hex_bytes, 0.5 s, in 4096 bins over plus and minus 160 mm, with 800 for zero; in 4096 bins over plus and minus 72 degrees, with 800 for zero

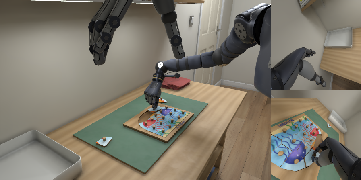R 102 498 994, 0 100 0, -53 1 -85, 2, tips 16 34 125, 16 57 126, 6 44 66, -10 42 59, -22 41 54. L 7 61 301, 0 100 0, 99 0 12, 96, tips 15 12 123, 21 -106 124, 4 -106 125, -13 -107 122, -28 -104 102. Base. Camera 543, 0 37 93, 100 1 0

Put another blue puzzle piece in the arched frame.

80E807858800800800FC47F379A8167F486381C800800800800800800800800800800800800800800800000800800800800800800800800800800800800800800800800800800
